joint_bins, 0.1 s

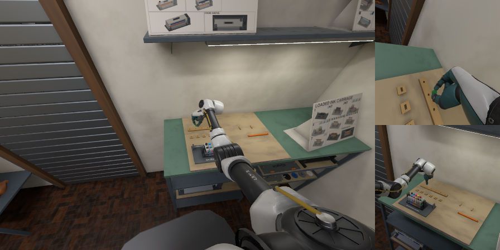R joints 48 12 54 33 -69 -39, 662 -285 65, 4 2 -100, 87 50 5, 1, tips 15 35 124, 17 58 125, 7 44 65, -10 41 57, -21 40 52. Torso joints 398. Base. Camera 78 -30 665, 69 -22 -69, -31 -95 0

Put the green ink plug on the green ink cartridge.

120 133 153 132 113 137 0 128 128 128 128 128 128 128 128 128 128 128 128 128 128 128 128 128 128 128
